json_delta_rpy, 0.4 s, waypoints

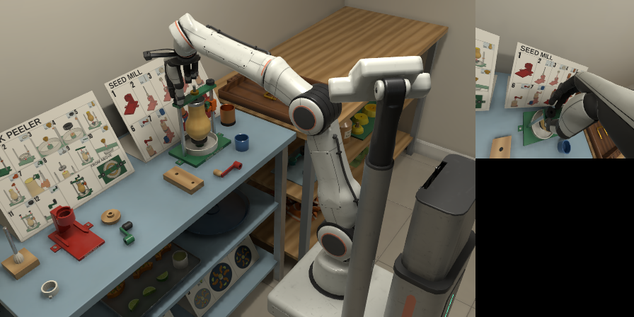R 703 -36 251, 2 1 -100, 84 -54 1, 36, tips 21 38 177, 34 95 178, 9 95 178, -14 58 93, -30 55 85. Base. Camera -325 853 985, 53 -60 -59, -77 -64 -4

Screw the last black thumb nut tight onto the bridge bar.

{"arm": {"position": {"x": 0.0, "y": 0.1, "z": -4.2}, "rotation": {"roll": 0.1, "pitch": -0.3, "yaw": -0.1}, "grip": 0.17, "thumb": {"thumb_x": 0.1, "thumb_y": 7.3, "thumb_z": 0.0}, "index": {"index_x": 0.0, "index_y": -6.0, "index_z": 0.0}, "middle": {"middle_x": 0.0, "middle_y": -7.6, "middle_z": 0.0}, "ring": {"ring_x": -0.1, "ring_y": 0.1, "ring_z": 0.2}, "little": {"little_x": 0.4, "little_y": 0.0, "little_z": 0.0}}, "base": {"forward": -0.2, "left": -0.1, "turn_left": 0.0}}
